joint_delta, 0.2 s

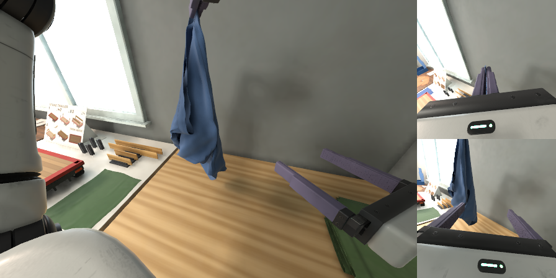R joints 79 52 -79 133 -160 24 65, 462 34 1164, 53 84 -7, 85 -53 0, 128. L joints 157 32 -115 94 -118 112 80, 487 367 1465, 57 80 -21, 81 -58 0, 4. Torso joints 366. Base. Head 38 30. Camera 142 56 1360, 68 53 -50, 62 -79 0

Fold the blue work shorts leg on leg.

R499497501499499502500500 L488483510490499487504496 B500500519
